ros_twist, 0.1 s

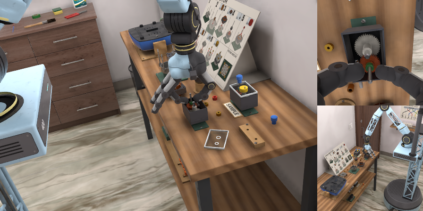R 582 156 66, -2 1 -100, -99 17 2, 15, tips 0 -21 158, 30 121 160, 0 18 160, -30 121 161. Camera 345 -730 615, 12 85 -51, 96 -24 -16

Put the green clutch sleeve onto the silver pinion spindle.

twist: {linear: {x: 0.001, y: -0.021, z: 0.100}, angular: {x: 0.00, y: 0.00, z: -0.87}}
gripper: {position: 0.021}
thumb: {thumb_x: 0.000, thumb_y: -0.022, thumb_z: -0.001}
index: {index_x: 0.000, index_y: 0.018, index_z: -0.011}
middle: {middle_x: 0.000, middle_y: 0.050, middle_z: -0.006}
ring: {ring_x: 0.000, ring_y: 0.020, ring_z: -0.022}
